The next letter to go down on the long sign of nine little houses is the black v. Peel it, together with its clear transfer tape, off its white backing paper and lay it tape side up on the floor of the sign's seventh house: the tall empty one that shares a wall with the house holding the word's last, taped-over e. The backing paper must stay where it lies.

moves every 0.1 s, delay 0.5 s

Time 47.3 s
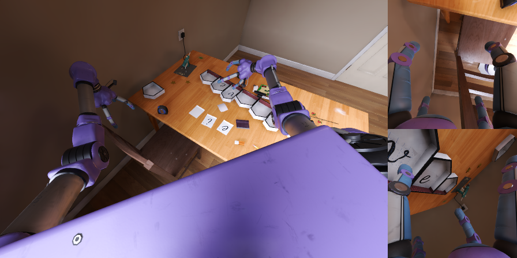C558 R563651468439556556458417538127t500375673i643500660m500522679r356500660 L375660381500600500594500535195t500610679i610500679m500390679r390500679

R498470472t500508498
R499471473
R499482482
hold
hold
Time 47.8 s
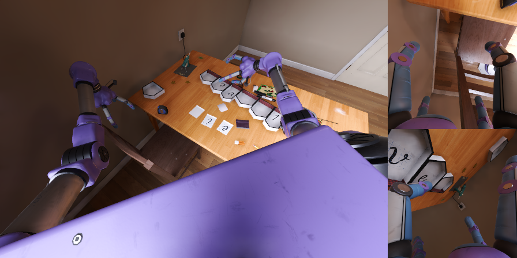C558 R563642460440557556458417538120t500426680i643500660m500566679r356500660 L375660381500600500594500535195t500610679i610500679m500390679r390500679

hold
hold
hold
hold
hold
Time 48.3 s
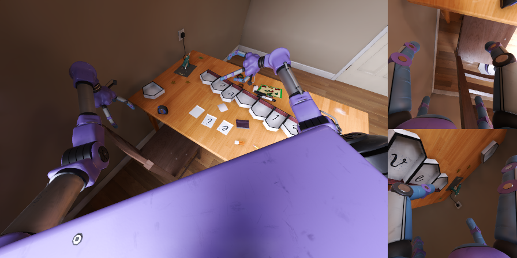C558 R563633451439556556458417538119t500431678i643500660m500570679r356500660 L375660381500600500594500535195t500610679i610500679m500390679r390500679

hold
hold
hold
hold
hold
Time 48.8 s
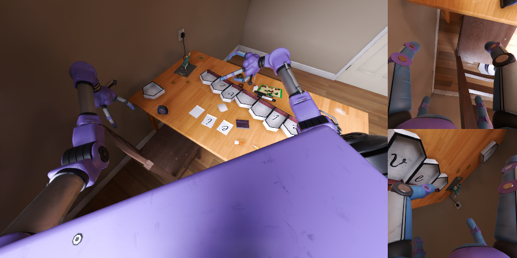C558 R563633451439556556458417538119t500431678i643500660m500570679r356500660 L375660381500600500594500535195t500610679i610500679m500390679r390500679

hold
hold
hold
hold
hold
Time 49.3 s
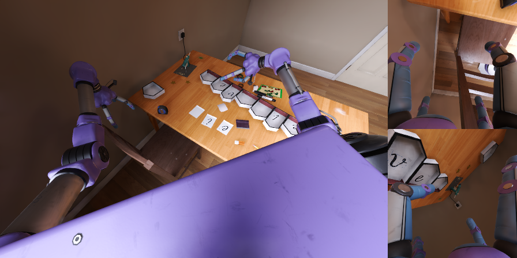C558 R563633451439556556458417538119t500431678i643500660m500570679r356500660 L375660381500600500594500535195t500610679i610500679m500390679r390500679

done
